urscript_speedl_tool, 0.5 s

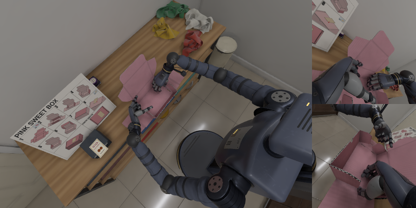R 6 872 451, 0 100 1, -69 0 -72, 34, tips 16 23 124, 21 67 124, 4 76 125, -12 75 122, -27 77 109. L -105 773 310, 62 14 77, 78 -10 -61, 70, tips 15 12 123, 15 -103 125, 6 -43 74, -10 -40 66, -21 -39 60. Base. Camera 1749, -4 93 36, 100 4 0

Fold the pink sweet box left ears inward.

speedl(in_tool([0.004, 0.054, -0.025, 0.04, 0.02, 0.02]), a=5) # right
rq_move(126) # right
set_thumb([-0.001, -0.005, -0.001]) # right
set_index([0.000, 0.015, 0.003]) # right
set_middle([0.002, -0.001, 0.001]) # right
set_ring([0.000, 0.000, 0.000]) # right
set_little([0.000, 0.000, 0.000]) # right
speedl(in_tool([-0.035, 0.045, -0.025, 0.02, -0.01, 0.13]), a=5) # left
rq_move(68) # left
set_thumb([0.000, 0.000, 0.000]) # left
set_index([0.000, 0.000, 0.000]) # left
set_middle([0.000, 0.000, 0.000]) # left
set_ring([0.000, 0.000, 0.000]) # left
set_little([0.000, 0.000, 0.000]) # left
set_base([0.000, 0.000, -0.002])
